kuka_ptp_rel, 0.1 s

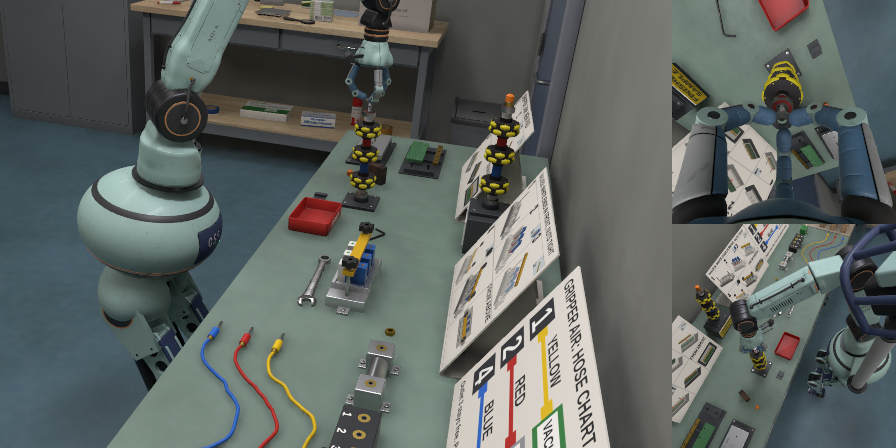R joints -38 11 94 -6 70 -78, 369 277 281, 0 -1 -100, -47 88 -1, 18, tips 0 -18 133, 13 7 133, -15 9 132. Torso joints 280. Base. Camera 634 -1489 755, -16 89 -42, 97 21 8

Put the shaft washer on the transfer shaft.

PTP_REL {A1 -0.02, A2 0.14, A3 0.15, A4 -0.01, A5 -0.29, A6 0.05}
GRIP(3.1)
